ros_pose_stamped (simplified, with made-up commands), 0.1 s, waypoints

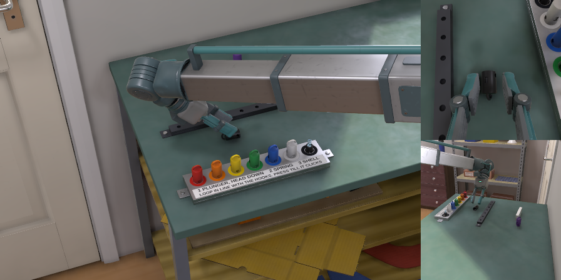R 638 -316 48, -67 -23 -71, -32 95 0, 29. Base. Camera 523 847 1059, 10 -74 -67, -100 -9 -5
pose: {position: {x: 0.6384, y: -0.3164, z: 0.0483}, orientation: {x: 0.152, y: -0.911, z: 0.063, w: 0.378}}
gripper: {position: 0.0290}
base: {forward: 0.0000, left: 0.0000, turn_left: 0.000}

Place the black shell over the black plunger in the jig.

pose: {position: {x: 0.6389, y: -0.3174, z: 0.0452}, orientation: {x: 0.152, y: -0.914, z: 0.064, w: 0.370}}
base: {forward: 0.0003, left: 0.0001, turn_left: 0.000}
